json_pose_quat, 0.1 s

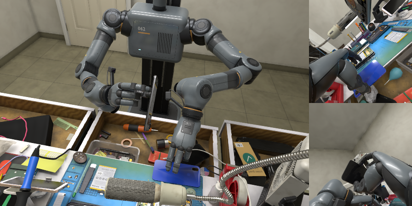R 631 64 375, -1 100 3, 73 -2 68, 34, tips 17 16 120, 27 86 121, 6 46 63, -14 43 56. L 696 173 189, 12 -1 -99, -98 13 -12, 84, tips 17 3 123, 28 -96 125, 6 -97 124, -13 -40 67. Camera 1085 138 767, -73 -9 -68, -17 98 6
{"right": {"position": [0.631, 0.064, 0.375], "rotation": [0.289, -0.275, -0.639, -0.658], "gripper": 0.034, "thumb": [0.017, 0.016, 0.120], "index": [0.027, 0.086, 0.121], "middle": [0.006, 0.046, 0.063], "ring": [-0.014, 0.043, 0.056]}, "left": {"position": [0.696, 0.173, 0.189], "rotation": [0.041, -0.657, 0.751, -0.043], "gripper": 0.084, "thumb": [0.017, 0.003, 0.123], "index": [0.028, -0.096, 0.125], "middle": [0.006, -0.097, 0.124], "ring": [-0.013, -0.040, 0.067]}}

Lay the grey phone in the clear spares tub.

{"right": {"rotation": [0.288, -0.275, -0.639, -0.658], "gripper": 0.018, "thumb": [0.018, 0.024, 0.116], "index": [0.026, 0.068, 0.118], "middle": [0.006, 0.045, 0.064]}, "left": {"position": [0.683, 0.179, 0.218], "rotation": [0.011, -0.639, 0.763, -0.096], "ring": [-0.013, -0.040, 0.066]}}
